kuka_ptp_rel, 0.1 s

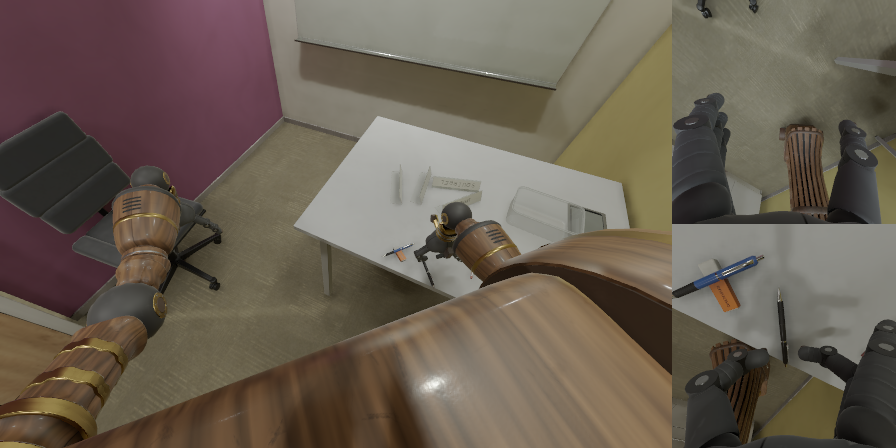R joints -2 35 85 35 -84 98, 428 -479 65, 0 0 -100, -19 -98 0, 30, tips 0 -25 129, 23 99 132, 0 23 131, -23 98 133. L joints 48 0 43 0 -91 90, 699 237 179, 0 0 -100, 0 -100 0, 126, tips 0 76 145, 23 -74 147, 0 -74 147, -23 -74 147. Torso joints 890. Camera 119 -25 856, 56 -20 -80, -34 -94 0

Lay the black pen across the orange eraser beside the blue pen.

R: PTP_REL {A1 -0.14, A2 0.12, A3 0.12, A4 0.13, A5 0.08, A6 0.06}
R: GRIP(29.5)
L: PTP_REL {A1 -0.24, A2 -0.03, A3 0.53, A4 -0.04, A5 -0.25, A6 0.02}
